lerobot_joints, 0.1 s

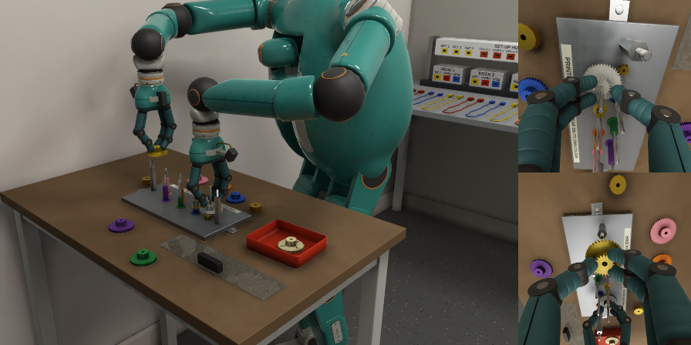R joints 96 22 -78 71 89 -85 -136, 494 44 137, -1 0 -100, -91 -41 1, 11, tips 0 -16 146, 12 11 147, -12 11 146. L joints 60 58 -59 109 -109 86 85, 420 214 50, 0 0 -100, 91 41 0, 15, tips 0 16 146, 12 -16 146, -12 -17 146. Torso joints 473. Base. Camera 741 1223 506, -38 -86 -35, -92 40 0
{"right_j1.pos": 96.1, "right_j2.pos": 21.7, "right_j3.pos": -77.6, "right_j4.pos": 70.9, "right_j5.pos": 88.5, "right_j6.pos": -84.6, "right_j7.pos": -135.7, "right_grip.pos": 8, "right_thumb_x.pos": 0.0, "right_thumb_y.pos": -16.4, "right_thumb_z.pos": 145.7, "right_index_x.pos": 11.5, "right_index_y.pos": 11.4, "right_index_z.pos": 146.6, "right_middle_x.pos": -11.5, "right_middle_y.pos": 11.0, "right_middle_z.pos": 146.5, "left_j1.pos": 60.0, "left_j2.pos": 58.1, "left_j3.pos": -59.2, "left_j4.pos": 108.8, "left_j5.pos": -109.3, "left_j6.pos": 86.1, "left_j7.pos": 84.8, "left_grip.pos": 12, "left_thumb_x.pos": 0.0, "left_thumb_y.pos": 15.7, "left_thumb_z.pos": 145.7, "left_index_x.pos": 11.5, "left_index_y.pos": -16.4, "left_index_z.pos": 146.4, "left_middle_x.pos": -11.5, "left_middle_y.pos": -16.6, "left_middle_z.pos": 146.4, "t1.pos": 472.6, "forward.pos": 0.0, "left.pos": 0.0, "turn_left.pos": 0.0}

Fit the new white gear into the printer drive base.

{"right_j1.pos": 96.1, "right_j2.pos": 21.7, "right_j3.pos": -77.6, "right_j4.pos": 70.9, "right_j5.pos": 88.6, "right_j6.pos": -84.6, "right_j7.pos": -135.7, "right_grip.pos": 0, "right_thumb_x.pos": 0.0, "right_thumb_y.pos": -9.2, "right_thumb_z.pos": 143.5, "right_index_x.pos": 11.5, "right_index_y.pos": 5.0, "right_index_z.pos": 144.3, "right_middle_x.pos": -11.5, "right_middle_y.pos": 6.1, "right_middle_z.pos": 144.6, "left_j1.pos": 61.5, "left_j2.pos": 59.1, "left_j3.pos": -57.9, "left_j4.pos": 110.3, "left_j5.pos": -107.1, "left_j6.pos": 88.0, "left_j7.pos": 85.4, "left_grip.pos": 18, "left_thumb_x.pos": 0.0, "left_thumb_y.pos": 19.5, "left_thumb_z.pos": 145.6, "left_index_x.pos": 11.5, "left_index_y.pos": -18.9, "left_index_z.pos": 146.5, "left_middle_x.pos": -11.5, "left_middle_y.pos": -19.6, "left_middle_z.pos": 146.4, "t1.pos": 472.7, "forward.pos": 0.0, "left.pos": 0.0, "turn_left.pos": 0.0}
